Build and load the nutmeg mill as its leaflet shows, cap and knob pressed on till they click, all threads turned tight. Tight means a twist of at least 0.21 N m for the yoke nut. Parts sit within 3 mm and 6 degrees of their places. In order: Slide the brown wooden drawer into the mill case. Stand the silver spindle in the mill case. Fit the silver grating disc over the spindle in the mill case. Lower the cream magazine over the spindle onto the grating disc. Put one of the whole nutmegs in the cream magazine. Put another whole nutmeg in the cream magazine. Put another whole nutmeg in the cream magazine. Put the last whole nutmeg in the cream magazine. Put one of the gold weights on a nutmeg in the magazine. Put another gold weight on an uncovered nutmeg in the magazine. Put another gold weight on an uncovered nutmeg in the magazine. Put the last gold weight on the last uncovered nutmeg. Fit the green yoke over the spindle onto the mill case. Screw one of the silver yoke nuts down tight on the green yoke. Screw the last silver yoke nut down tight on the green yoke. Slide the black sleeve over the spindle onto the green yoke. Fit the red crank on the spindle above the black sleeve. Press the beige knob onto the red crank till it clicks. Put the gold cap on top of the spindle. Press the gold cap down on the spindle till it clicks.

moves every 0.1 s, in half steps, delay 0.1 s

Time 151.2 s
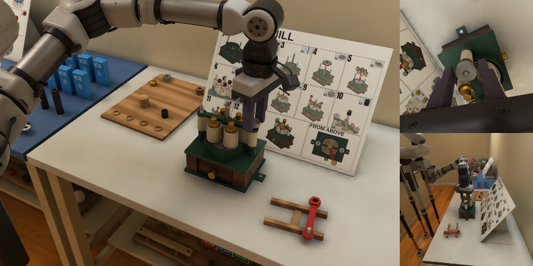C537 R527620425501600501436501423035e441567453

hold
R500500500500500500465
hold
hold
hold
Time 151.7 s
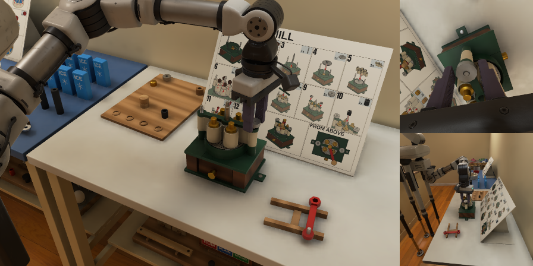C537 R527620425501600501436501423035e441567453

hold
hold
R500500500500508500500
R500500500500546500500
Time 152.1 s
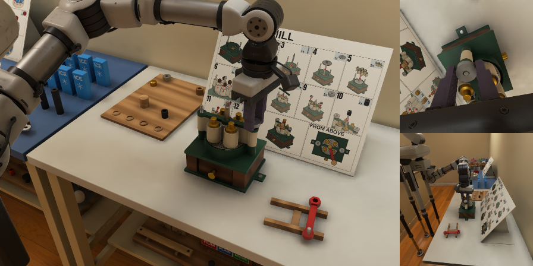C537 R527620425501600501435501424027e441567453

R500500500500586500500
R500500500500604500500
R500500500500608500500
R500498500500610500500
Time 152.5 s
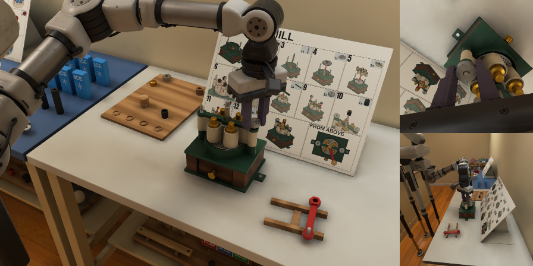C537 R527620425501600500403501476027e441571454

R500498500500610500500
R500498500500610500500e505530507
R500498500500608500500
R500498500500608500500
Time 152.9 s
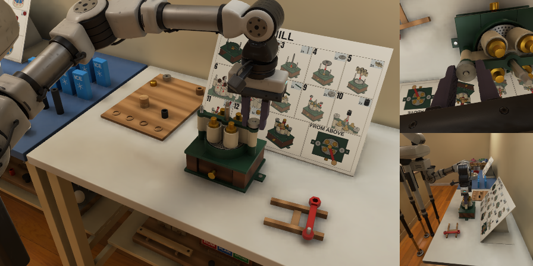C537 R527620425501600500417500555027e443577456

R500498500500610500500
R500498500500610500500
R500498500501608498500
R500498500501608498500e500498500
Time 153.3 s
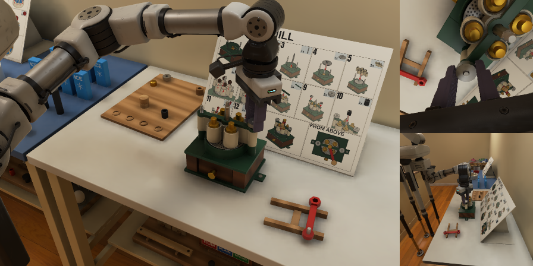C537 R528620425501600500484500599027e444581456

R500498500500610500500e499488497
R500498500500610500500
R500498500500610500500
R500498500500608500500
